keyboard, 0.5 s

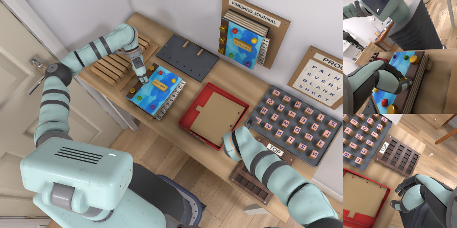R 75 867 228, -38 71 59, 39 71 -59, 20, tips 13 23 104, 20 56 105, 5 56 105. L -241 970 546, 0 100 0, -42 1 91, 9, tips 29 -30 103, 16 -55 106, 3 -48 103. Base. Camera 1029, -12 92 36, 99 12 0

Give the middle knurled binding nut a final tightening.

L> a1 z17 thumb -3 15 3 index 0 -11 0 middle -1 -11 2
